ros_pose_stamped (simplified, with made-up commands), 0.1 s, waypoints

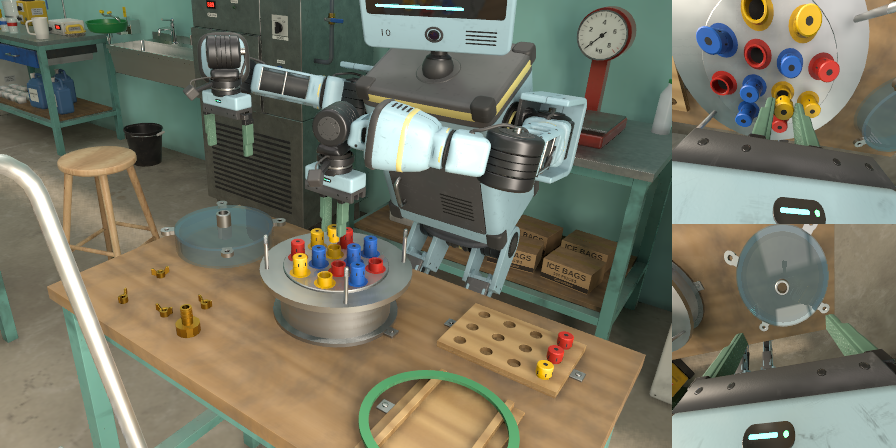R 444 -338 1096, 0 0 -100, 0 -100 0, 110. L 501 13 1017, 0 -1 -100, 1 -100 1, 25. Base. Camera 1315 649 1522, -71 -55 -43, -62 79 1
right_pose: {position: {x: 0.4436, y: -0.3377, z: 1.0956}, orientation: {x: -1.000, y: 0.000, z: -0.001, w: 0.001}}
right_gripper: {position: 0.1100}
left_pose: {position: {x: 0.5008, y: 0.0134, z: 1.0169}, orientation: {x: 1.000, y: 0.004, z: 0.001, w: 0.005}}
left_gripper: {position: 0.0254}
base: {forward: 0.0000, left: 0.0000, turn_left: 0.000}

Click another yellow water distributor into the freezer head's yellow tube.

right_pose: {position: {x: 0.4435, y: -0.3375, z: 1.0958}, orientation: {x: -1.000, y: 0.000, z: 0.000, w: 0.000}}
left_pose: {position: {x: 0.5031, y: 0.0149, z: 1.0038}, orientation: {x: 1.000, y: 0.007, z: 0.002, w: 0.001}}
left_gripper: {position: 0.0154}
base: {forward: -0.0004, left: -0.0002, turn_left: 0.001}
